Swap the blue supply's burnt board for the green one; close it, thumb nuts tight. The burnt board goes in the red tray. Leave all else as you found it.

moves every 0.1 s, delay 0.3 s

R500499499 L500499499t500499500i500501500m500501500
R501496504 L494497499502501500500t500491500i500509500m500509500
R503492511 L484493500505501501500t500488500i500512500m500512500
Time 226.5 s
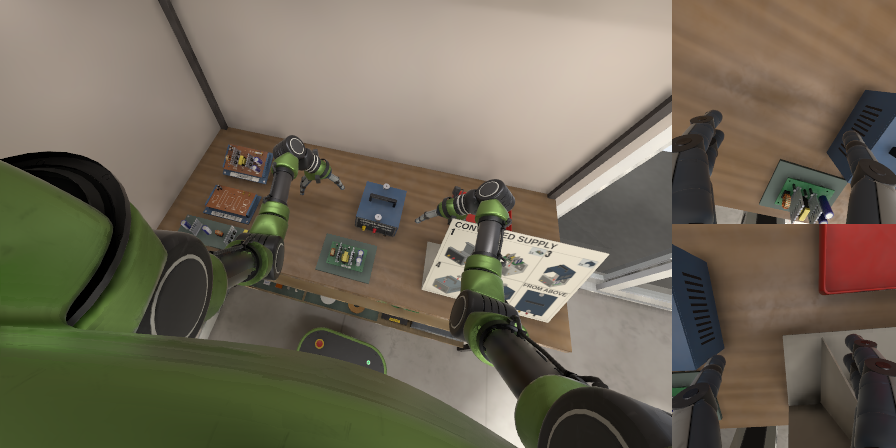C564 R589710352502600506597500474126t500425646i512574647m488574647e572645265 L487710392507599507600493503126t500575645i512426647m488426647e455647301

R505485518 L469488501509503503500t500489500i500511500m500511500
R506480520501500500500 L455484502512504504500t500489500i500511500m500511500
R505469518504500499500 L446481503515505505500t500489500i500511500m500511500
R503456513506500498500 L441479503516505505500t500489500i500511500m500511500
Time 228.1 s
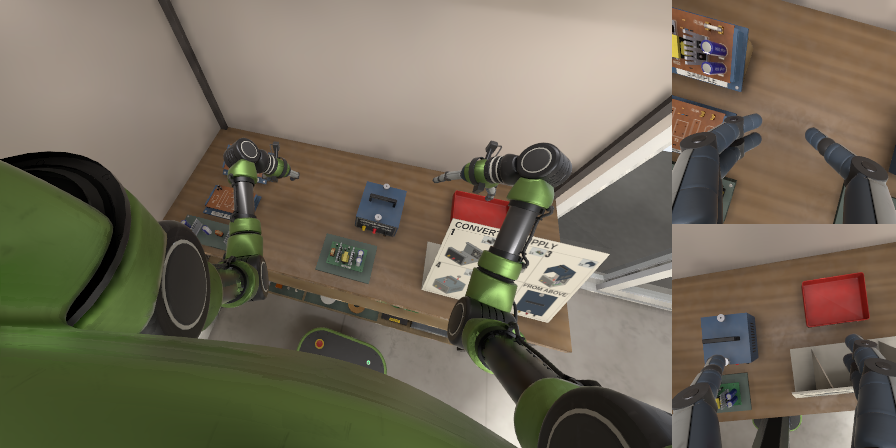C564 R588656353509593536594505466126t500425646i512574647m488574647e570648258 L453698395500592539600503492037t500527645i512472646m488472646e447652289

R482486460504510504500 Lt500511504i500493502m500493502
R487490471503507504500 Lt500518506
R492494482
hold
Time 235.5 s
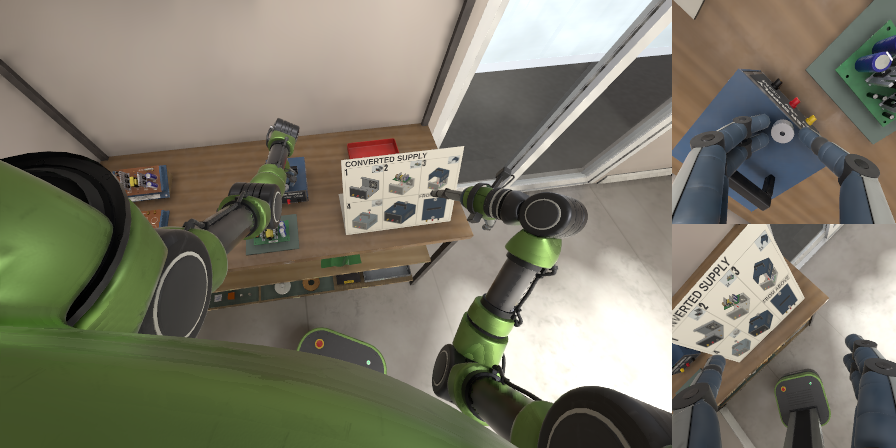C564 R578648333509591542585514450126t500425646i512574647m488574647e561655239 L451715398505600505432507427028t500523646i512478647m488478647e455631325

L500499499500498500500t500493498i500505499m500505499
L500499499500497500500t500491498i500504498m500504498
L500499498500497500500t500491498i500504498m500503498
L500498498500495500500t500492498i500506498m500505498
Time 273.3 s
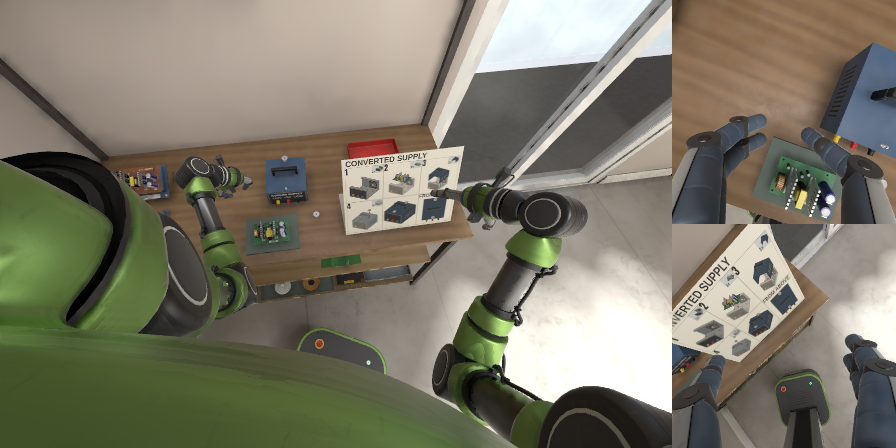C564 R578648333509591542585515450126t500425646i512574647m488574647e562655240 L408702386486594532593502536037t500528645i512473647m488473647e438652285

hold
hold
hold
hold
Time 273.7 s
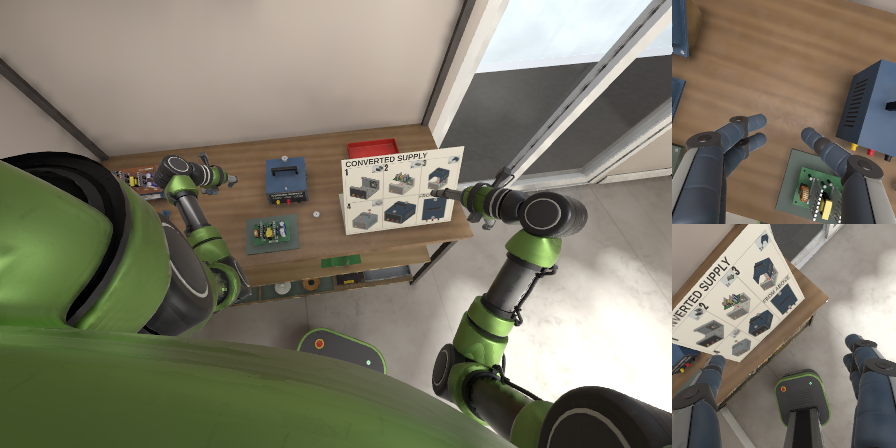C564 R578648333509591542585514450126t500425646i512574647m488574647e562655240 L400699387486592536595502532037t500528645i512473647m488473647e436652287

B502499500
B509495500
B519489500
B529483500
L505499503 B538478500
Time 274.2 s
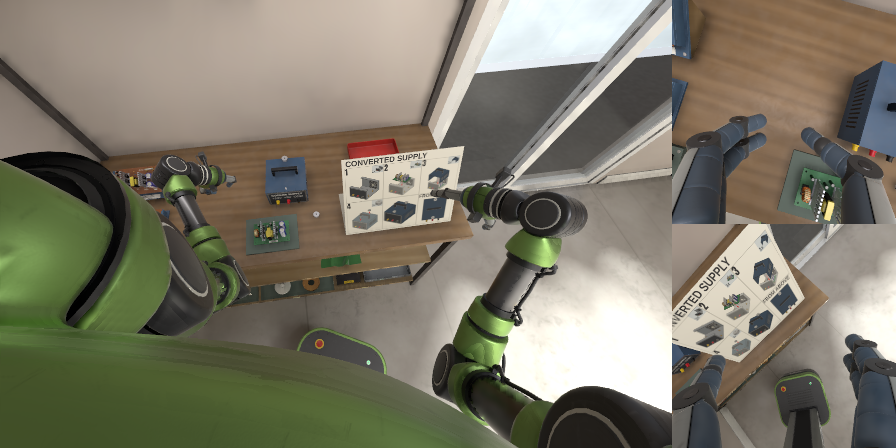C564 R578647333509590542585514450126t500425646i512574647m488574647e563655241 L399699387485592536595503532037t500528645i512473647m488473647e436651288

B545475500
B549472500
B552470500
B553469501
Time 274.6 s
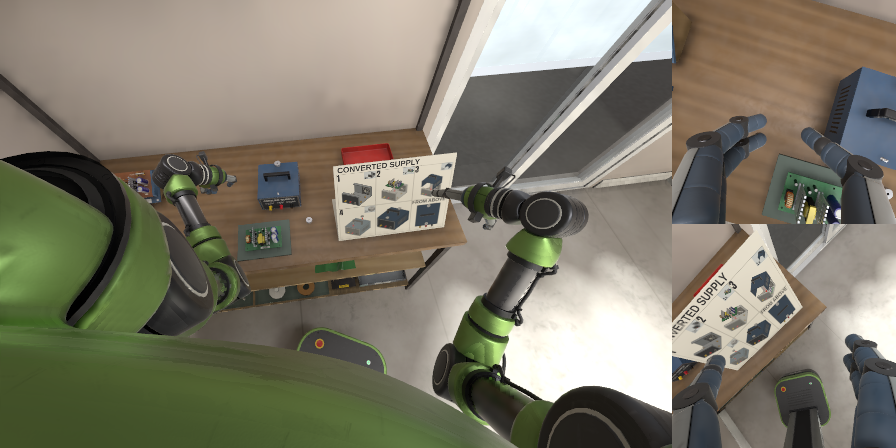C564 R579647333509590542585514450126t500425646i512574647m488574647e566655243 L400699387485592536595502532037t500528645i512473647m488473647e439652290

B552471501
B549472500
B544475500
B537479500
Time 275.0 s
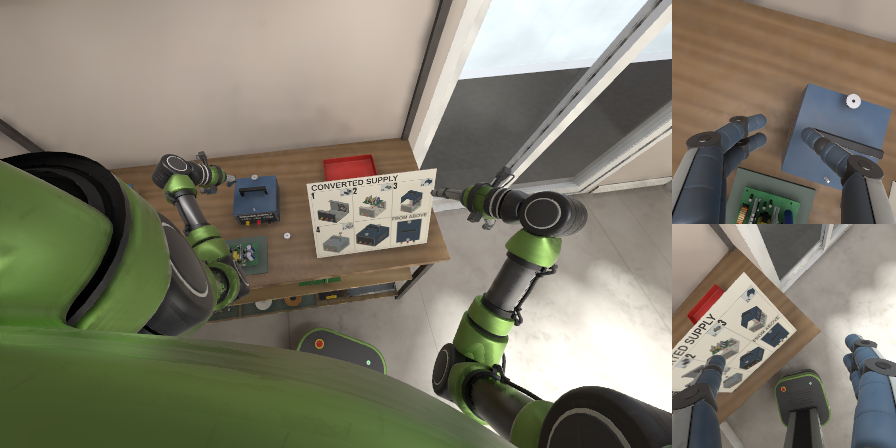C564 R578648333509591541585514450126t500425646i512574647m488574647e562655240 L399699387485592536595503532037t500528645i512473647m488473647e435651287

B529484500
B520488500
B509494500
hold
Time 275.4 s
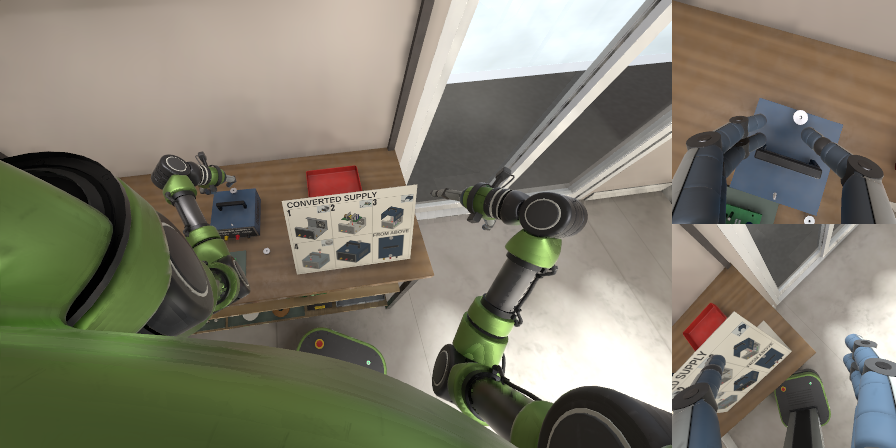C564 R577648332509591541585515450126t500425646i512574647m488574647e561655239 L398699386485592536595503532037t500528645i512473647m488473647e435651286

hold
hold
hold
hold
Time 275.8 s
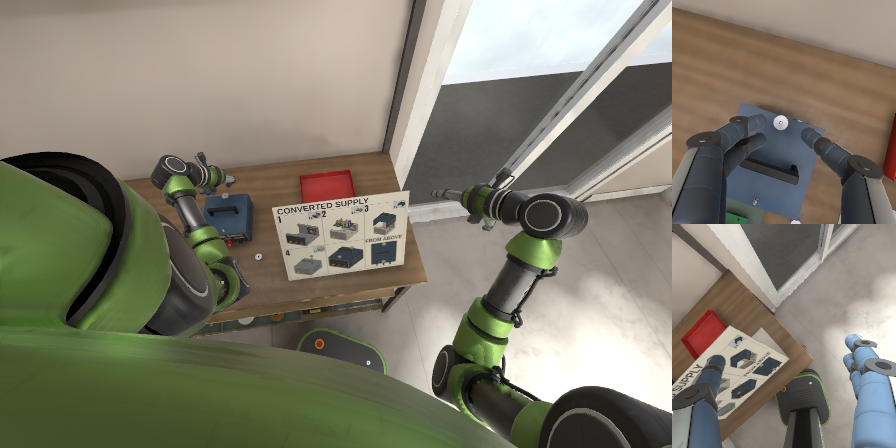C564 R578647332509591542585515450126t500425646i512574647m488574647e561655239 L398698386485592536595503532037t500528645i512473647m488473647e434651286

hold
hold
hold
hold
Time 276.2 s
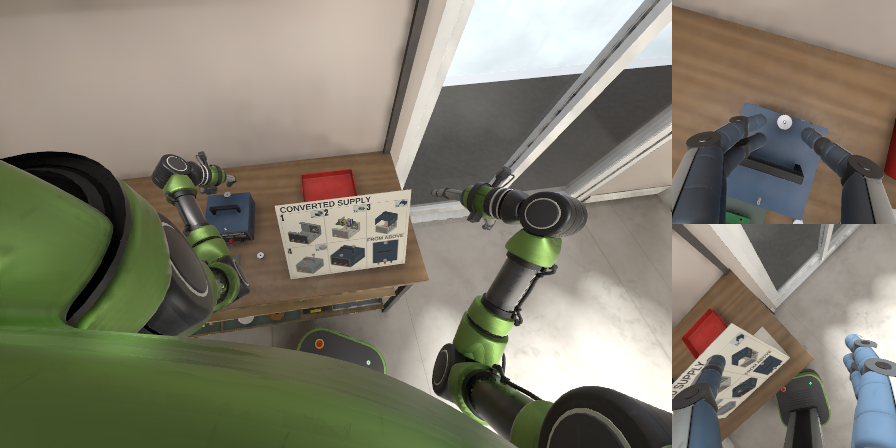C564 R578647333509591542585514450126t500425646i512574647m488574647e562655240 L399699387485592536595503532037t500528645i512473647m488473647e436651288

hold
hold
hold
L501500501495501499500t500498500i500502500m500502500
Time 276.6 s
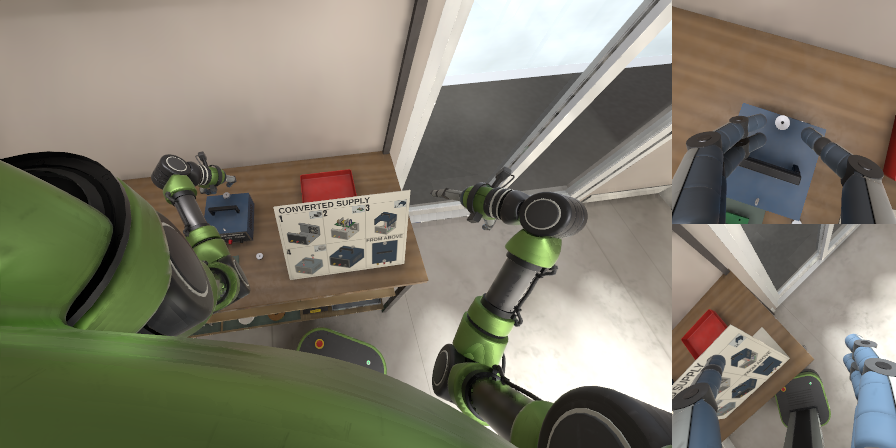C564 R578647333509591542585514450126t500425646i512574647m488574647e562655240 L399699387485592536595503532037t500528645i512473647m488473647e435651287

L500500503489502499500t500497499i500503499m500503499
L499501506481504498500t500490497i500508498m500508498
L499504508475505497500t500496499i500504499m500503499
L499511509474505496500t500490497i500508498m500508498
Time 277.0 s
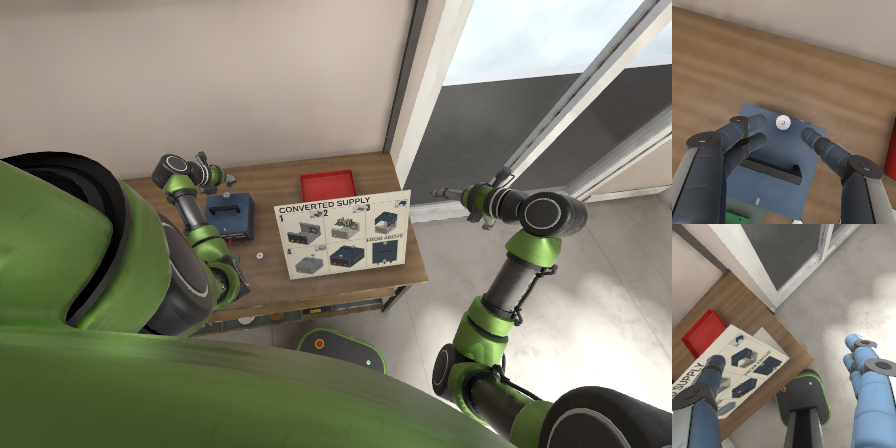C564 R578648333509591542585514450126t500425646i512574647m488574647e562655240 L399699387486593534595503531036t500527645i512473647m488474647e434650290

L499519508476505497500t500504502i500498501m500497501
L500527504484504498500
L501530501491502499500
L502527498
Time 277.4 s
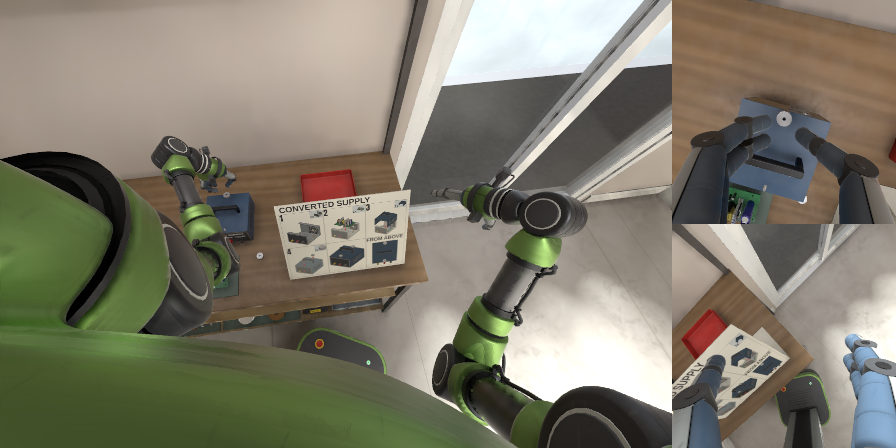C564 R578648333509591542585514450126t500425646i512574647m488574647e562655240 L399702389490599509597508525021t500519643i512480645m488481645e427642306

L501520498500504500500
L500512497500524500500
L500506497500547500500
L500502498500564500500
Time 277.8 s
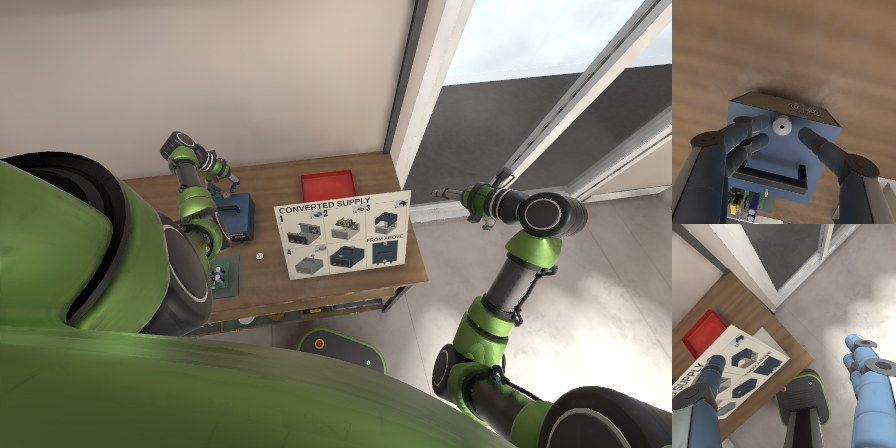C564 R578648333509591542585514450126t500425646i512574647m488574647e562655239 L399712390491600498597509521031t500525646i512477646m488476646e425637311

L501500498500572500500
L501498497500574500500
L501497497499575499500
L501497496499575499500
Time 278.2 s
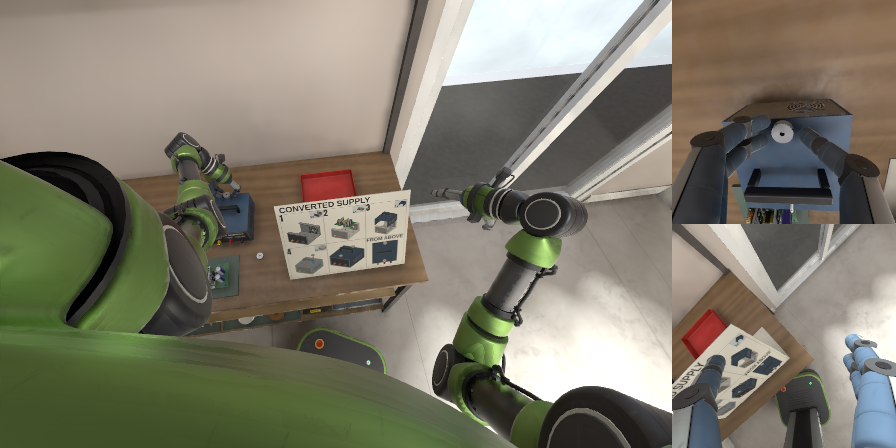C564 R578648333509591542585514450126t500425646i512574647m488574647e562655240 L398715390491600503595510471031t500525646i512477647m488476646e423630320

L500497497499576500500
L500499497499576500500
L500500498499572501500
L500501497499552501500
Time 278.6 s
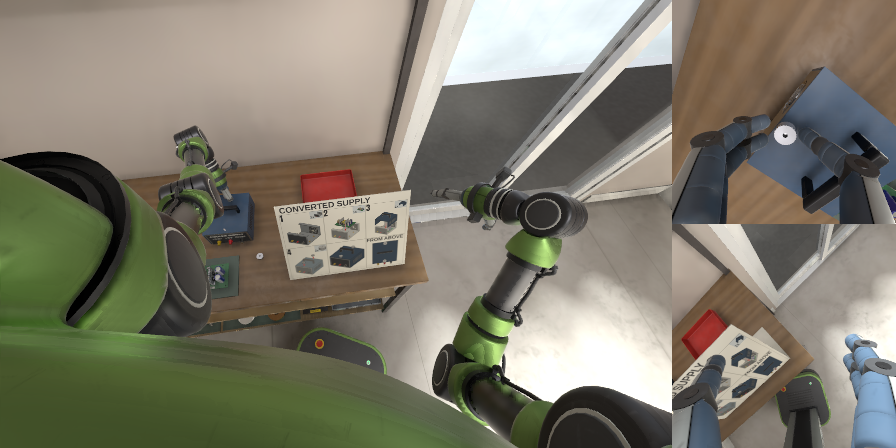C564 R578648333509591542585514450126t500425646i512574647m488574647e562655239 L398714389496600509541510409031t500525646i512477647m488476646e424625326

L501500497499529501500
hold
hold
hold
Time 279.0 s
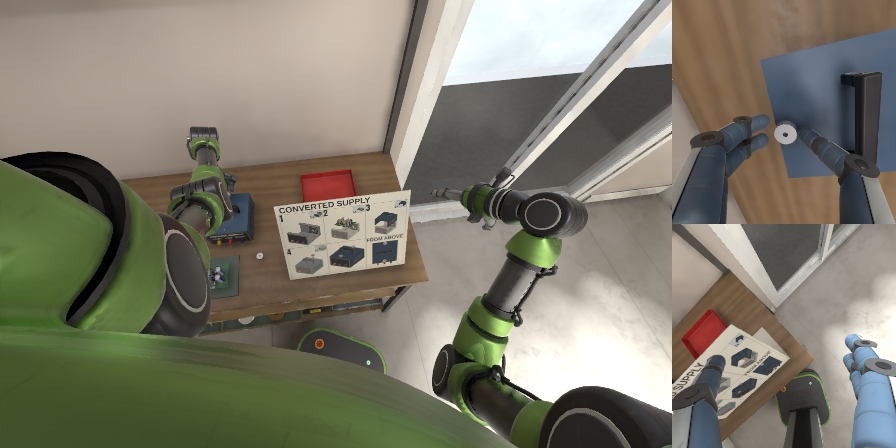C564 R578648333509591542585514450126t500425646i512574647m488574647e562655239 L398715389503600509474509404031t500525646i512477647m488476646e428628324

hold
L500499498500499500500t500495500i500505500m500508500
L499498498500498500500m500510500
Lt500495500i500505500m500505500
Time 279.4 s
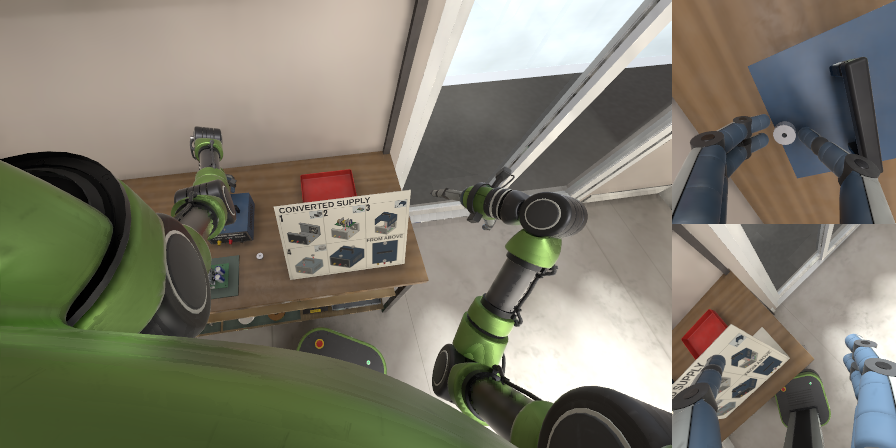C564 R578648333509591542585514450126t500425646i512574647m488574647e562655240 L398715389503600508465509407031t500525646i512477647m488476646e429629323

L500498498501498500500t500495500i500505500m500505500
L500499498501498500500t500495500i500505500
L501499498500498500500t500492497i500505498m500506498
L501498499500498500500t500482492i500512495m500513495
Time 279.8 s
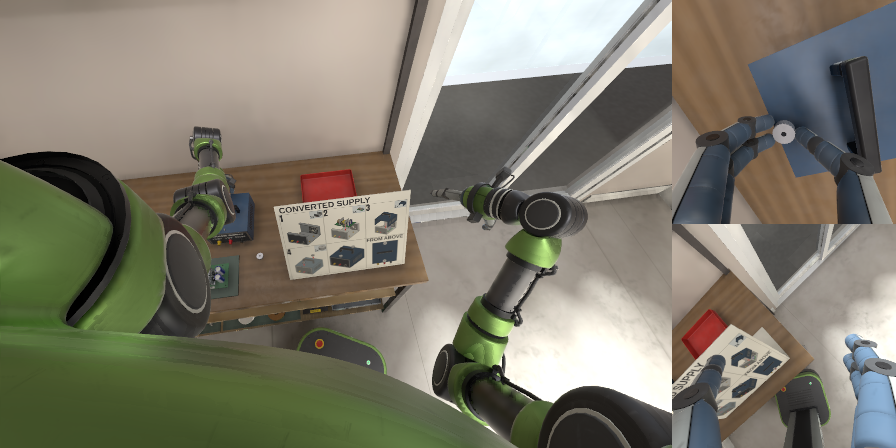C564 R578648333509591542585514450126t500425646i512574647m488574647e562655240 L397715389503600508466508406021t500520646i512481647m488483647e429629324

L501498499500497500500t500473484i500520490m500522489
L501498499500495500500t500473485i500520491
L501498500500490500500t500473484i500520490m500523488
L501497500501473500500i500520491
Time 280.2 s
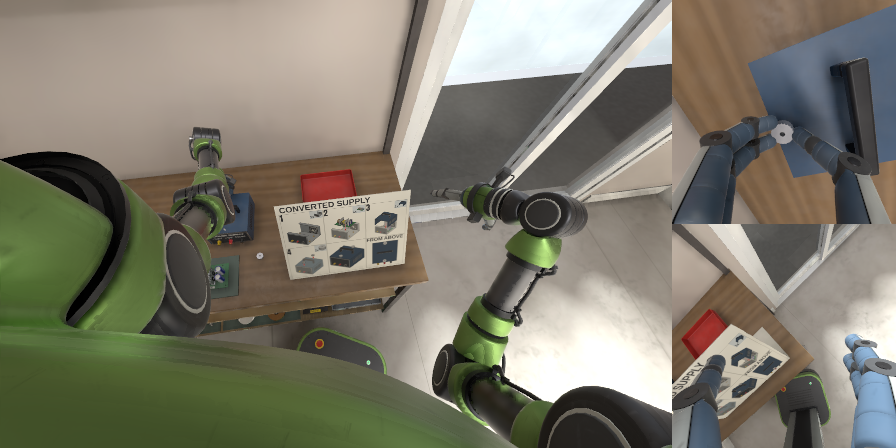C564 R578648333509591542585514450126t500425646i512574647m488574647e562655240 L397715389503600508469509405013t500516644i512485645m488486646e429629324

L502497500501453501500m500524489
L502497500501439500500t500473485m500523489
L502497500500432500500
L502497500500430499500
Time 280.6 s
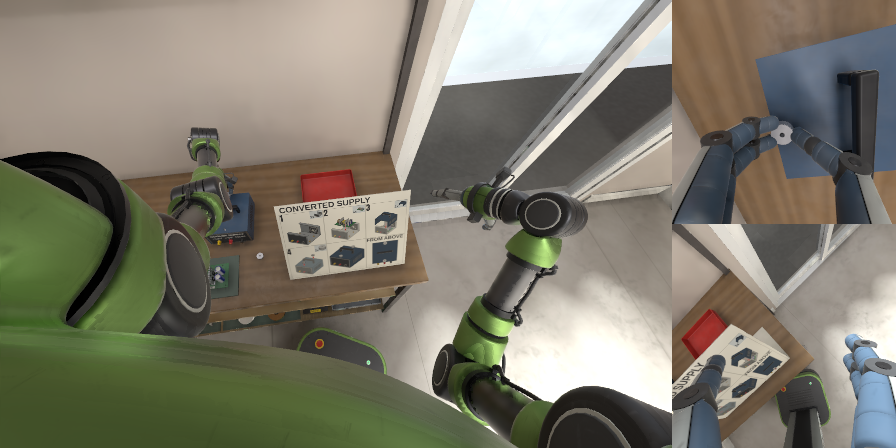C564 R578647333509591542585514450126t500425646i512574647m488574647e562655240 L398715389500600509494509401012t500516644i512486645m488486646e427627325

L502497501500429499500
L502497501500429499500
L501497501500430499500
L501497501501430499500
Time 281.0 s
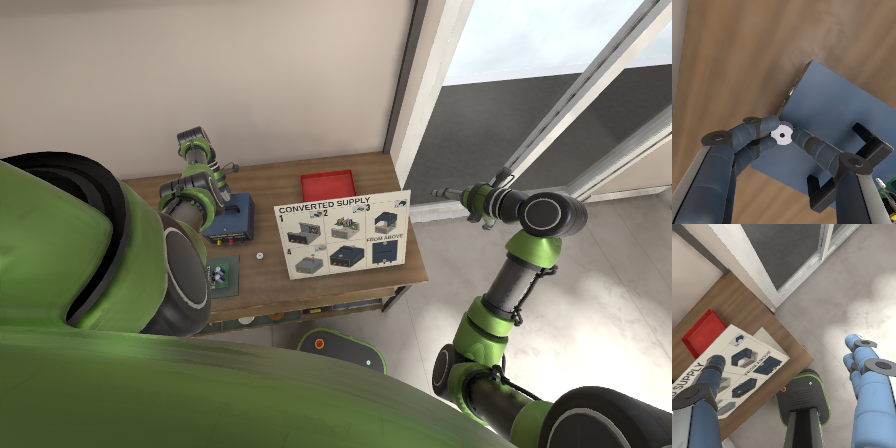C564 R578648333509591542585514450126t500425646i512574647m488574647e562655240 L398715389494600508557510418012t500516644i512487645m488486646e423625326

L501497501501429499500
L501497501501429499500
L500497501501429499500
L500497501501430500500
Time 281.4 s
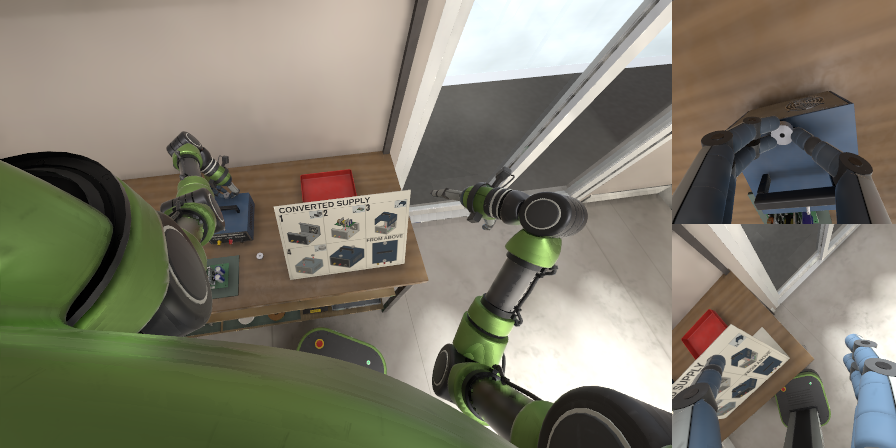C564 R578648333509591541585514450126t500425646i512574647m488574647e562655240 L398715389490600501598510483012t500516644i512487645m488486646e423631319

L500497501502430500500
L500497500502430500500m500524488
L500497500502430500500
L500498500501430500500
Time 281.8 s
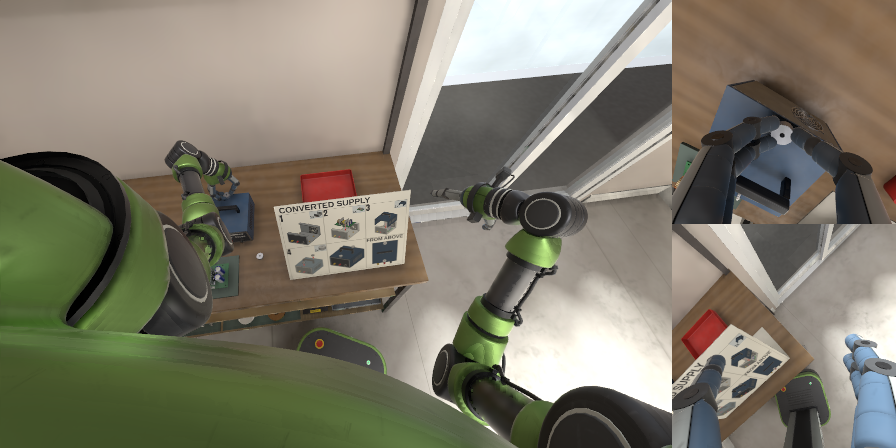C564 R578648333509591541585514450126t500425646i512574647m488574647e562655240 L398715389492599493580510559012t500516643i512487645m488486646e426640308

L500498500502434500500
L501497500502452501500
L501497500
hold
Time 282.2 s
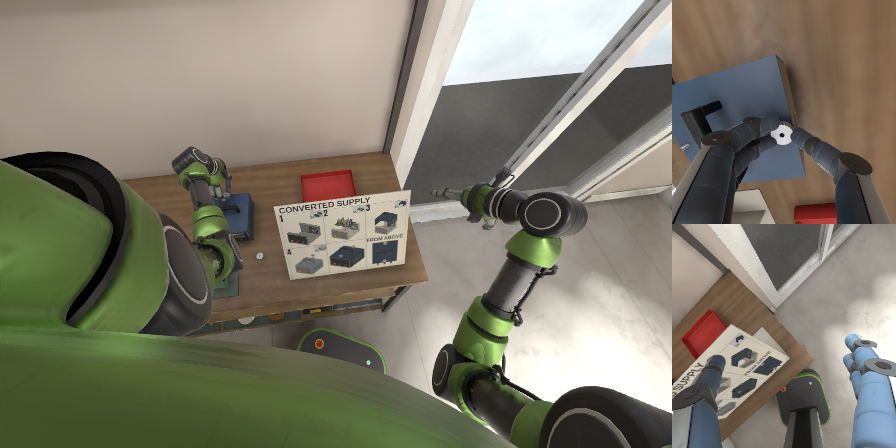C564 R578648333509591541585514450126t500425646i512574647m488574647e562655240 L397715390499599490514510598012t500515643i512487645m488486646e432645301

hold
hold
Lt500474486m500525487
L501499499
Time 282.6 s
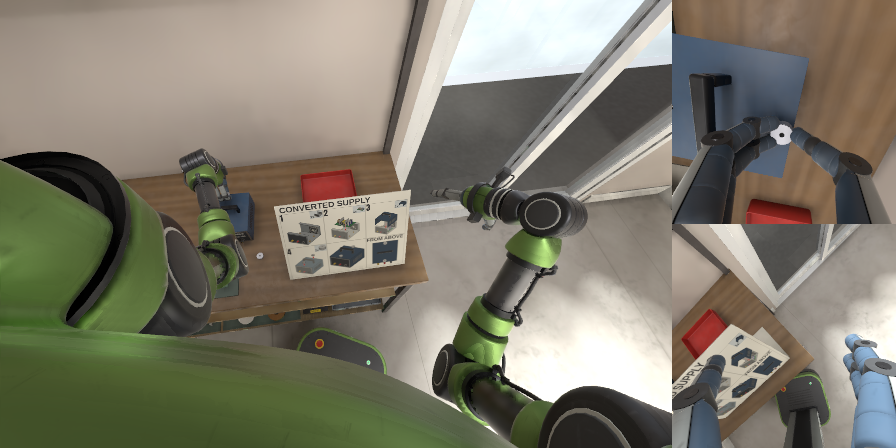C564 R578647333509591542585514450126t500425646i512574647m488574647e562655240 L397715390501600492482508598012t500515643i512487645m488486646e435647299

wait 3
L502498500500505500500t500484493i500512495m500516493
L502497500500513499500t500497499i500502499m500503499
L503496499499532499500t500501500i500499500m500499500
L503495499499552500500t500503500i500498500m500498500
L503495499500567500500i500498500m500498500
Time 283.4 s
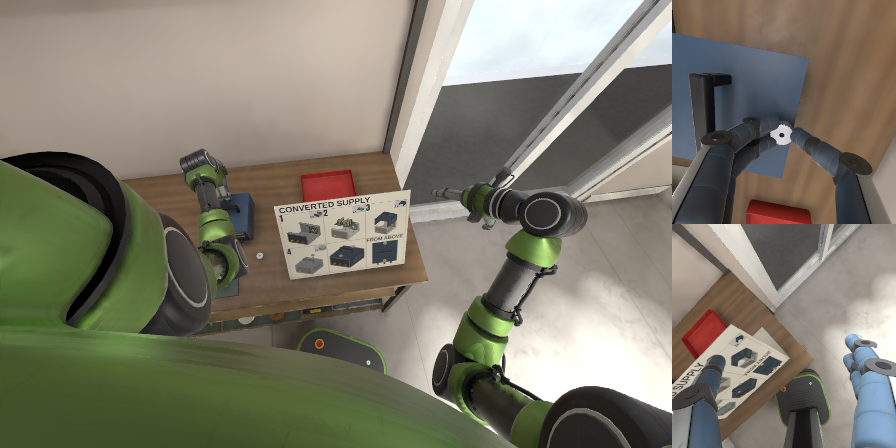C564 R578648333509591542585514450126t500425646i512574647m488574647e562655240 L397715390501600492483508598012t500515643i512486645m488486646e434647299

L503496499501575499500t500501500m500498500
L503498498500578499500t500501500
L502499498500579498500
L502499498500579498500t500499500
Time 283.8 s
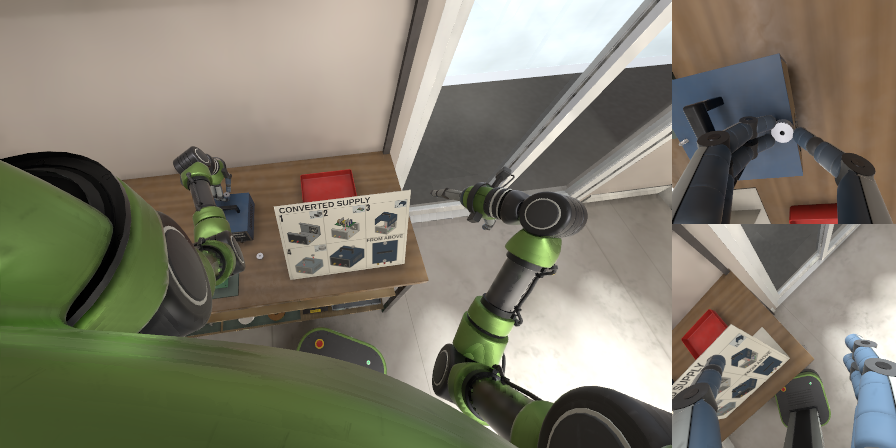C564 R578648333509591542585514450126t500425646i512574647m488574647e562655240 L398714390495599491539510592019t500519644i512482646m488483646e430644302

L502498497500579498500t500501500i500498500m500497500
L503498496499579498500
L503498496499578499500t500501501
L502497496498578499500
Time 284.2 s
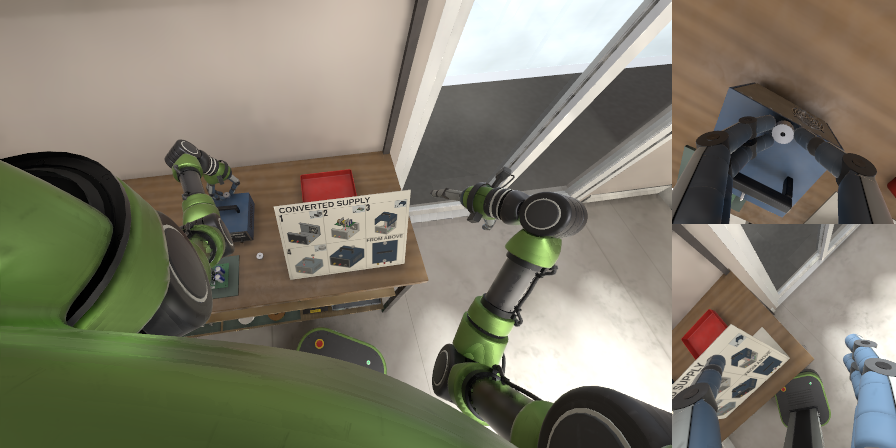C564 R578648333509591542585514450126t500425646i512574647m488574647e562655240 L398714390490599498596510528020t500519644i512482646m488482646e425637312

L501497496498578499500
L501497496498579500500
L500498496498578500500t500499499
L500498497499578500500
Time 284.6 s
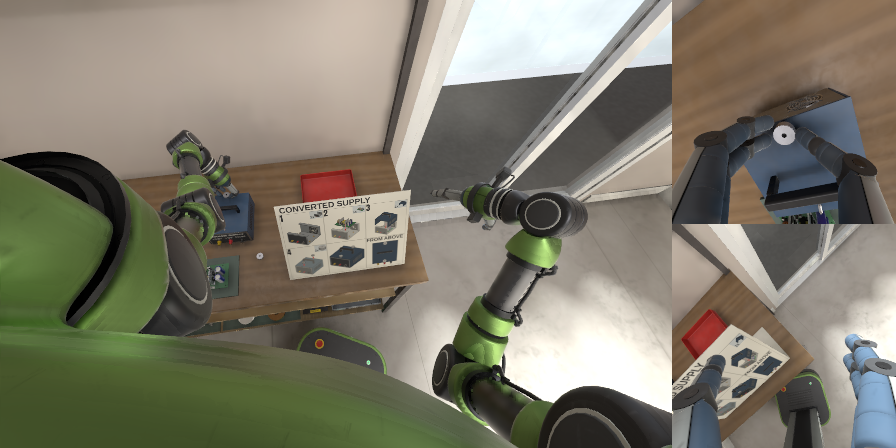C564 R578648333509591542585514450126t500425646i512574647m488574647e562655240 L398714389491599506587511452024t500521645i512481646m488479646e423630320

L500498497499578500500t500498499
L500498498499579501500
L499498498499579501500
L500498499499578502500
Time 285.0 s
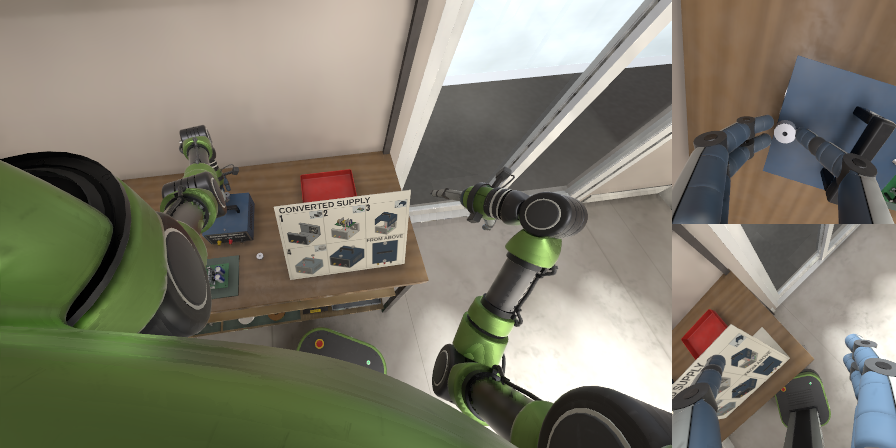C564 R578648333509591541585514450126t500425646i512574647m488574647e562655239 L397714389500599510507510401024t500521644i512480646m488479646e427627325

L499499499500578502500
L500499499500578501500t500498500
L500499500500579501500
L501499500500579501500
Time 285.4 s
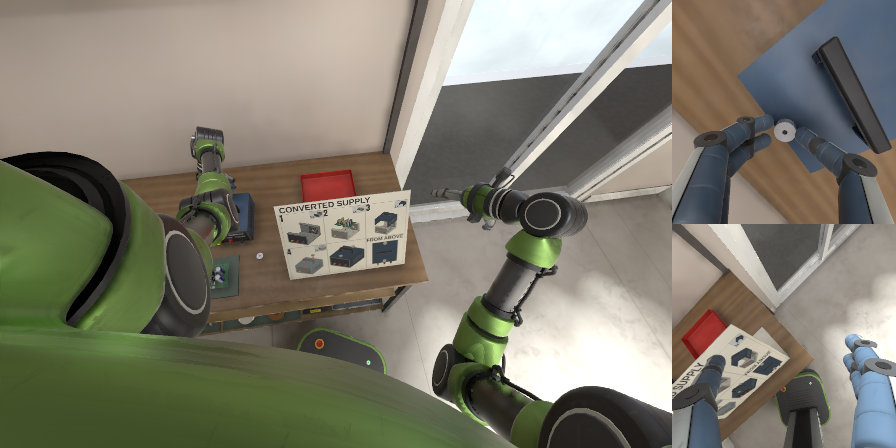C564 R578648333509591542585514450126t500425646i512574647m488574647e562655240 L397714389507600506427510432023t500520644i512480646m488479646e433636317

L501499500501578501500
L501500500501576501500
L501501500502573501500
L500501500502556501500t500499499
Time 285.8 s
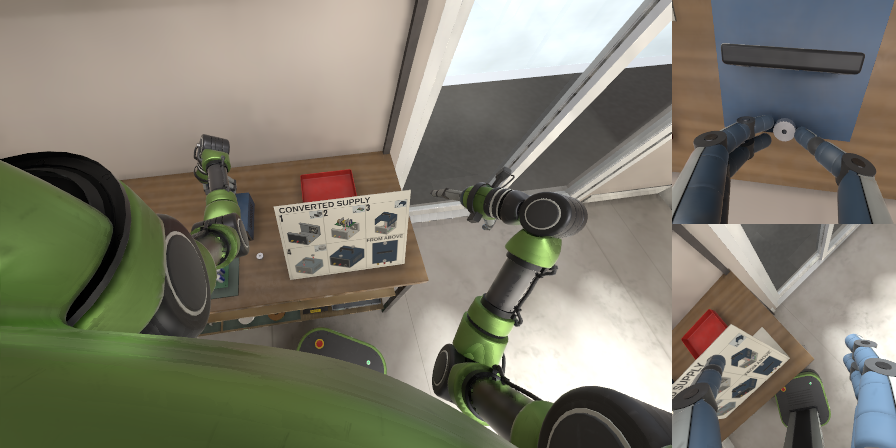C564 R578648333509591542585514450126t500425646i512574647m488574647e562655240 L397714390510599499401510503023t500520645i512480646m488479646e436642308

L500500500503533501500
L500499500502514500500
Lt500501500
Lt500502501i500499500
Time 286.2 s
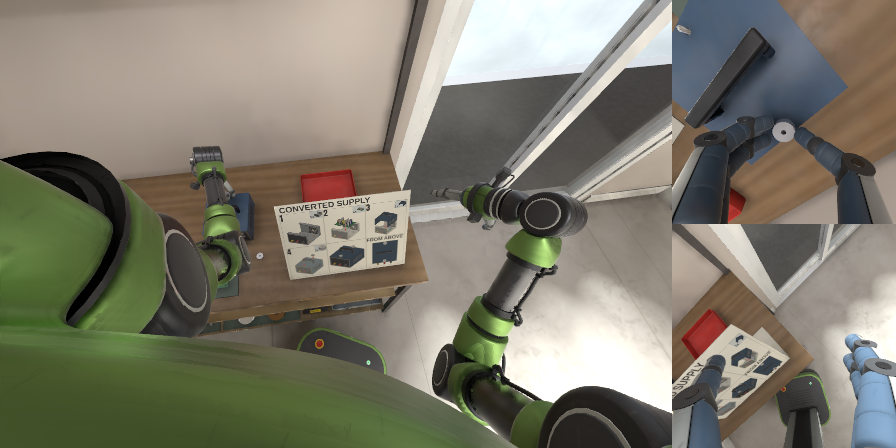C564 R578648333509591542585514450126t500425646i512574647m488574647e562655240 L397715390506600492434510574022t500519644i512480646m488479646e436647300

hold
Lt500499502i500503501m500504501
Lt500498501m500504500
L500499498500499500500t500497501m500504501
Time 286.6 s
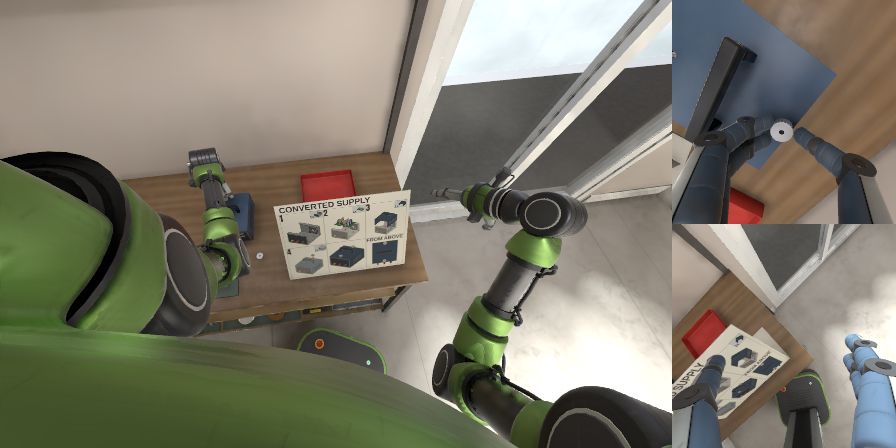C564 R578648333509591542585514450126t500425646i512574647m488574647e562655240 L397715390505600493443508582024t500520644i512480646m488479646e436647299

L500499499500498500500t500498500i500501500m500502500
L500499499500497500500t500494498i500504499m500504499
L500499499500495500500t500489495i500509496m500508496
L500499499500488500500t500491496i500508497m500507497
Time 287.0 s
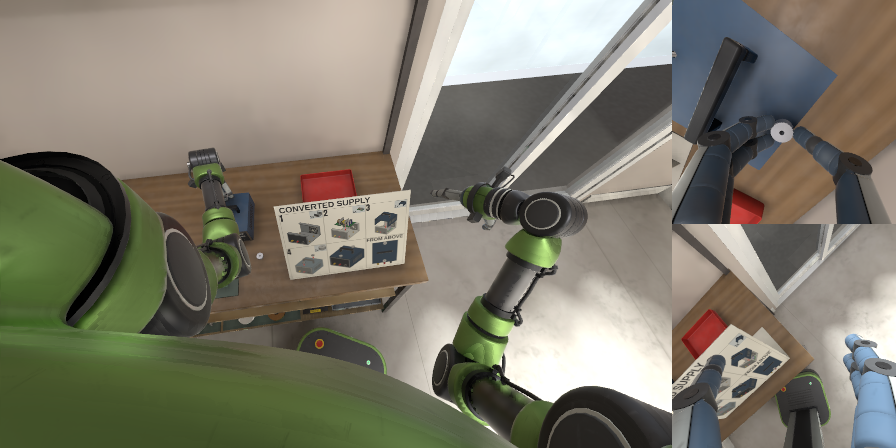C564 R578648333509591542585514450126t500425646i512574647m488574647e562655240 L397715390505600493443509581019t500518646i512482647m488483647e436647299

L500499498500469500500t500491496i500509497m500508497
L500498498500450500500t500489495i500510496m500509496
L500498497500434500500t500488495
L500498497500427501500t500486494i500511496m500510496
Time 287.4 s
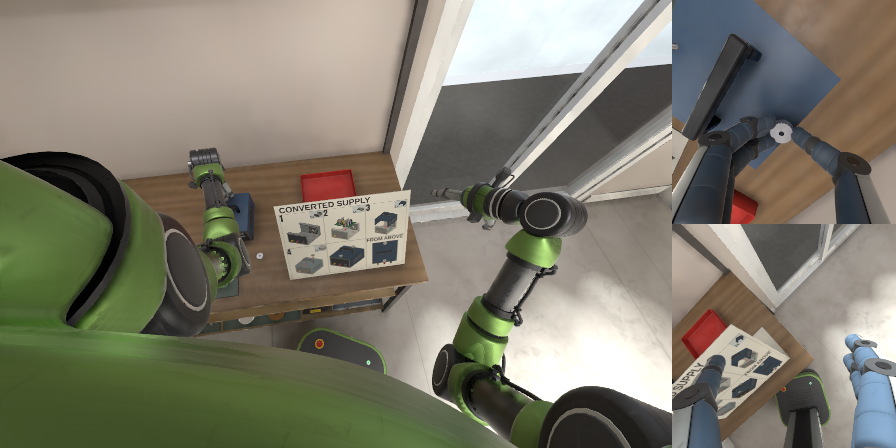C564 R578648333509591541585514450126t500425646i512574647m488574647e562655240 L397715390506600493432509573015t500516644i512483646m488485646e436647300

L500498497500423501500t500483493i500512496m500511496
L501498497500421501500t500482492i500513495m500512495
L501498497499421501500
L502498498499421501500
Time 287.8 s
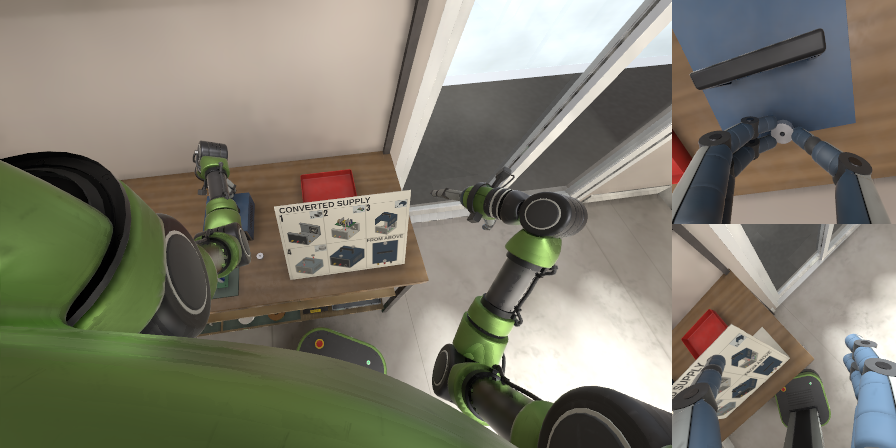C564 R578648333509591542585514450126t500425646i512574647m488574647e562655240 L397715389510600500401510504014t500516644i512484645m488486645e436643307

L502498498499421500500
L503497498499421500500
L503497499499421499500
L503497499499422499500
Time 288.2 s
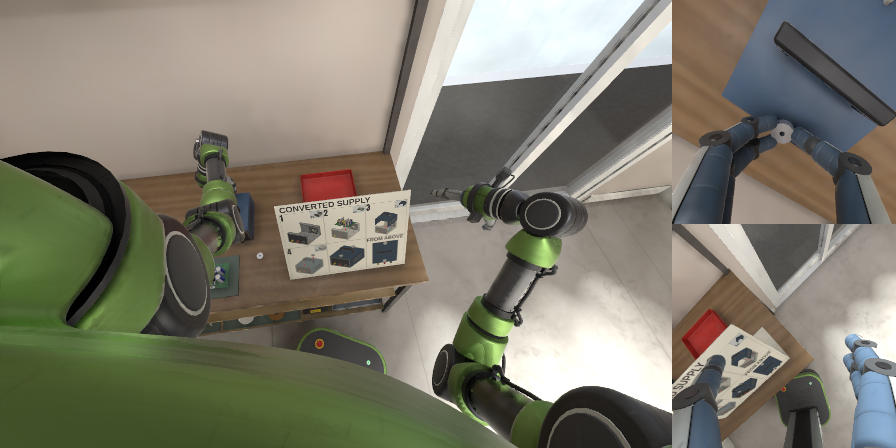C564 R578647333509590542585514450126t500425646i512574647m488574647e562655240 L397715389506600508434510425013t500516644i512485645m488486645e432634319

L503498500499422499500
L503498500500421499500
L503498501500421498500
L503498502501421498500
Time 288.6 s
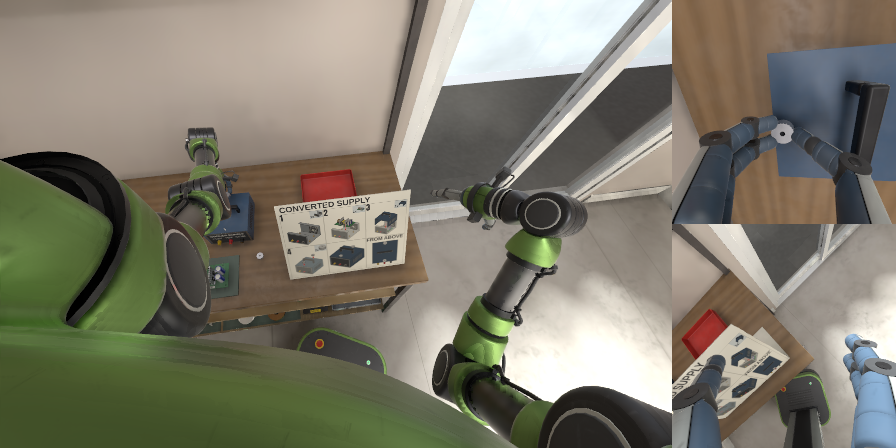C564 R578648333509590542585514450126t500425646i512574647m488574647e562655240 L397715389497600509516510402013t500516644i512485645m488486645e425625327

L502498502501421498500
L502498503501421499500
L501498503502421499500
L501498503502421499500
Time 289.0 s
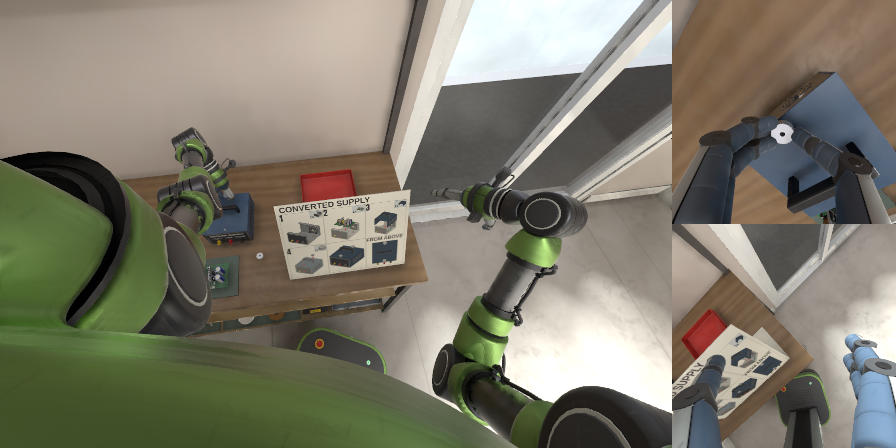C564 R578648333509591542585514450126t500425646i512574647m488574647e562655240 L398715389491600505581510442013t500516644i512485645m488486645e422626324

L500498502502421499500
L499498502502421499500
L499498502502421500500
L499498502503421500500
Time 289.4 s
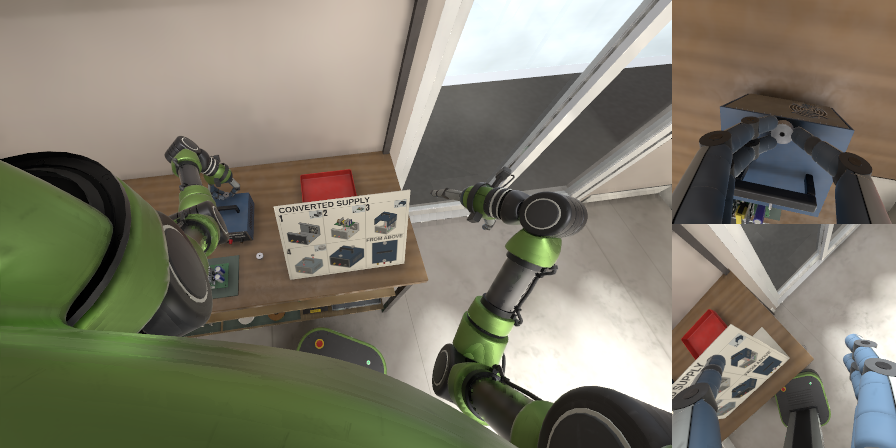C564 R578648333509591542585514450126t500425646i512574647m488574647e562655240 L398715389490599496596510526013t500516644i512485645m488486645e424636314

L498498501503423501500
L498498500503427501500
L499498501502446501500
L499498500502468501500
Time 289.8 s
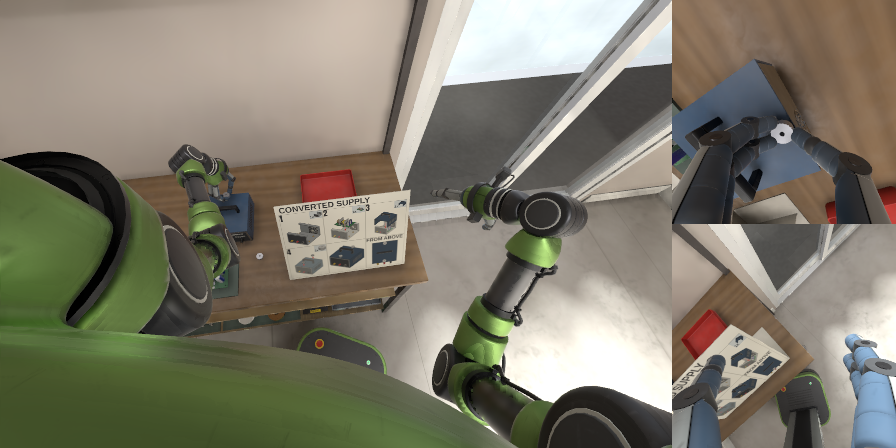C564 R578648333509591541585514450126t500425646i512574647m488574647e562655240 L397715389498599490530511595013t500516644i512485645m488486645e431645301

Lt500484493m500510496
Lt500489496i500509497m500507498
Lt500487495i500511496m500509497
Lt500485494i500512495m500511496
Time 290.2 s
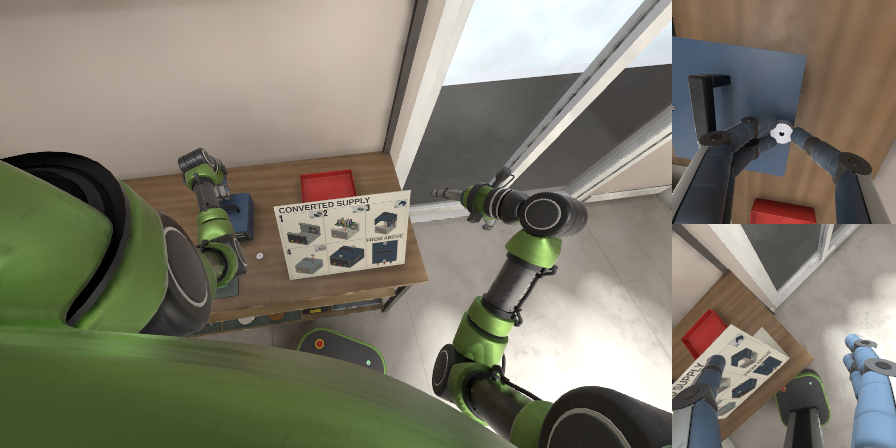C564 R578648333509591542585514450126t500425646i512574647m488574647e562655240 L397715390502600491483509598013t500515644i512484646m488486645e434647299

L500498499500503500500t500491497i500508498m500507498
L500498499500507500500t500499500i500501500m500501500
L501497499500518500500t500501500i500499500m500499500
L501497499500538500500t500503500i500498500m500498500
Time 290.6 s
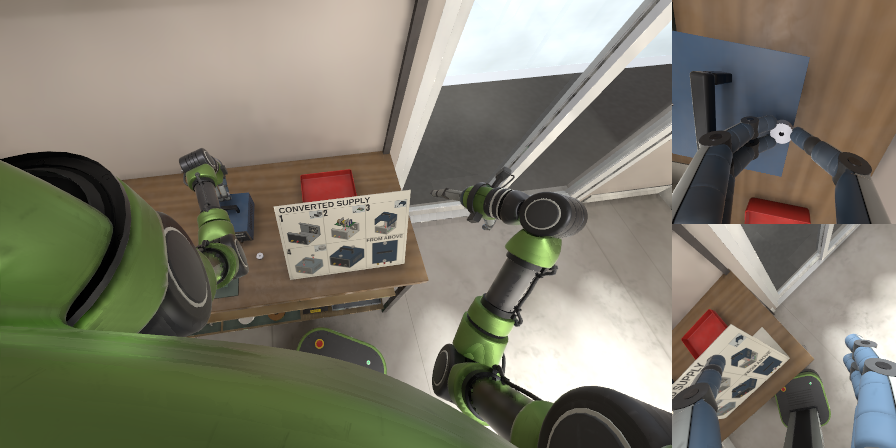C564 R578648333509591542585514450126t500425646i512574647m488574647e562655240 L397715390502600491482509598014t500515644i512484646m488485646e434647299

L502496498500557500500i500498499m500497499
L502497499500570500500
L502497499501575499500
L502498499501577499500t500500499i500499500
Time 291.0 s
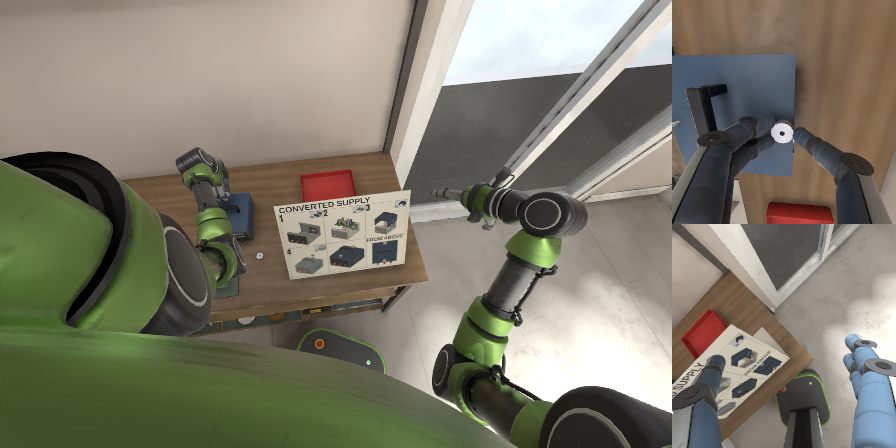C564 R578648333509591542585514450126t500425646i512574647m488574647e562655240 L397714390498600490516510598020t500519644i512482646m488483646e432646300

L502498499501578498500
L502498498501579499500
L502498498500579499500
L502498497500578499500
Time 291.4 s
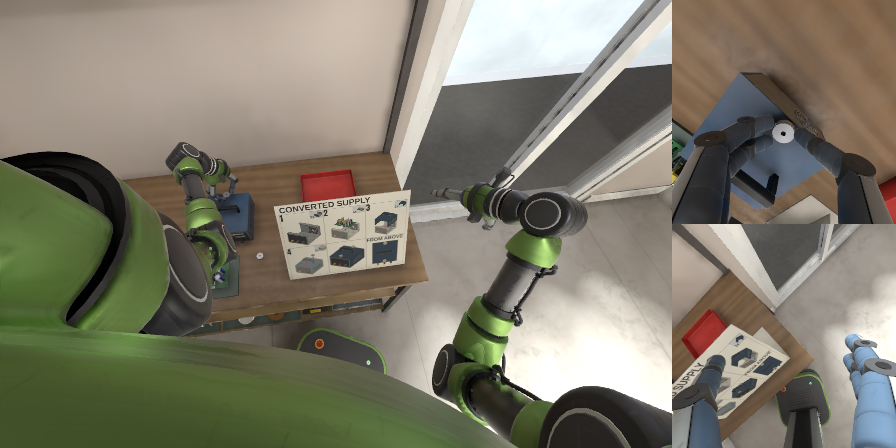C564 R578648333509591542585514450126t500425646i512574647m488574647e562655240 L398714389491599495585510552021t500519644i512481646m488481645e427641307

L501497497499578499500
L501497497499578499500t500499500
L500497497499578500500
L500498497499578500500
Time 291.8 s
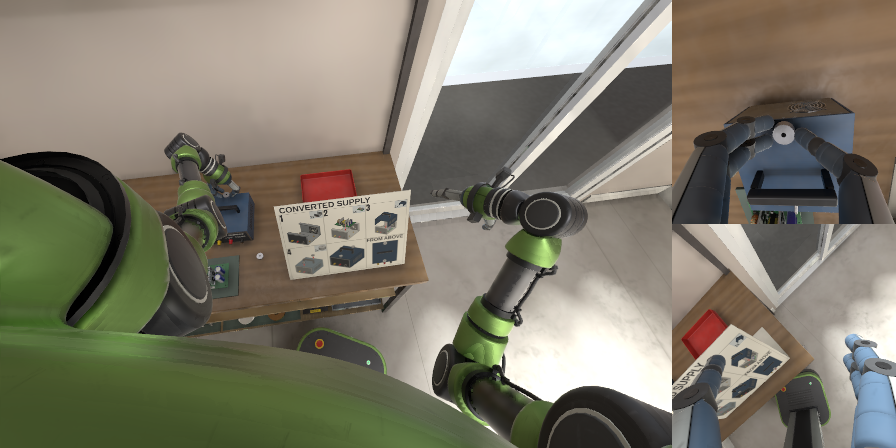C564 R578648333509591542585514450126t500425646i512574647m488574647e562655240 L398714389491599504594510466022t500520644i512481646m488481645e423631318

L500498497499578500500t500498500
L500498497499579501500
L499498498499579501500
L499498498499579501500
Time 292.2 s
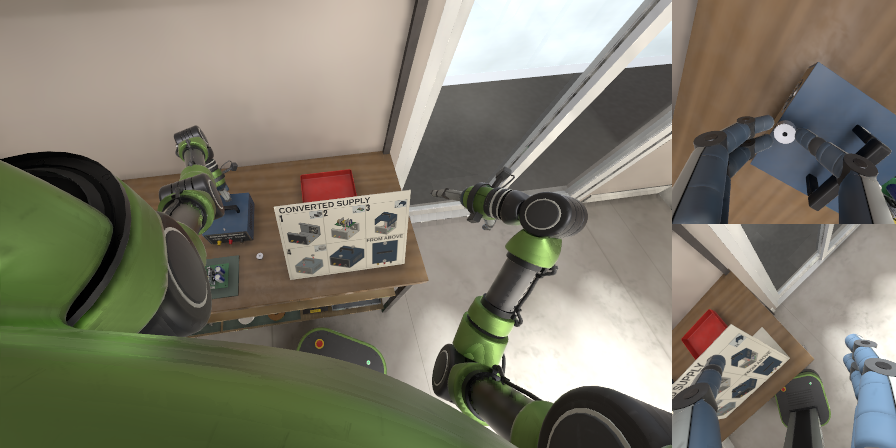C564 R578648333509591542585514450126t500425646i512574647m488574647e562655240 L397714389497599510533510406023t500520644i512481646m488481645e424625325

L499498500499578501500
L499499500500578502500t500498499
L499499500500578502500
L500499500501579502500
